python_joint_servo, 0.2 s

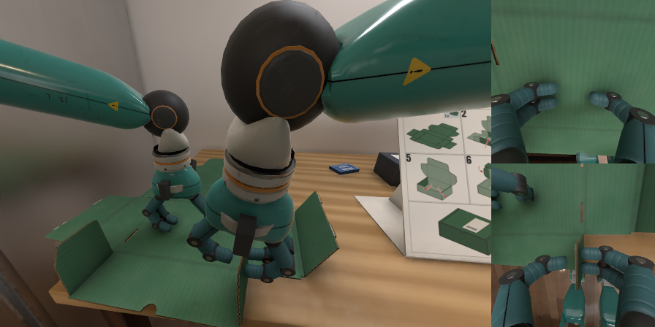R joints 83 29 -81 110 -115 76 10, 363 47 52, 16 16 -97, 2 -99 -16, 17, tips 0 -16 126, 12 18 127, -12 17 128. L joints 76 52 -82 95 -101 72 -30, 464 179 2, 1 1 -100, -2 -100 -1, 42, tips 0 30 129, 12 -29 130, -12 -29 130. Torso joints 481. Base. Head 8 23. Camera 198 12 272, 91 13 -39, 14 -99 0
right.servo_j([1.451, 0.514, -1.419, 1.928, -2.013, 1.318, 0.180])
right.gripper.move(0.017)
right.move_thumb(0.000, -0.016, 0.126)
right.move_index(0.012, 0.018, 0.127)
right.move_middle(-0.012, 0.017, 0.128)
left.servo_j([1.334, 0.900, -1.438, 1.650, -1.754, 1.255, -0.531])
left.gripper.move(0.042)
left.move_thumb(0.000, 0.030, 0.129)
left.move_index(0.012, -0.029, 0.130)
left.move_middle(-0.012, -0.029, 0.130)
torso.move(0.481)
base.move(0.000, 0.000, 0.000)
head.move(0.139, 0.401)

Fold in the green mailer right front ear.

right.servo_j([1.513, 0.451, -1.465, 1.898, -2.003, 1.444, 0.225])
right.gripper.move(0.026)
right.move_thumb(0.000, -0.023, 0.129)
right.move_index(0.012, 0.022, 0.130)
right.move_middle(-0.012, 0.022, 0.131)
left.servo_j([1.315, 0.895, -1.444, 1.635, -1.762, 1.229, -0.545])
left.gripper.move(0.046)
left.move_thumb(0.000, 0.030, 0.130)
left.move_index(0.012, -0.029, 0.132)
left.move_middle(-0.012, -0.034, 0.135)
torso.move(0.480)
head.move(0.137, 0.401)
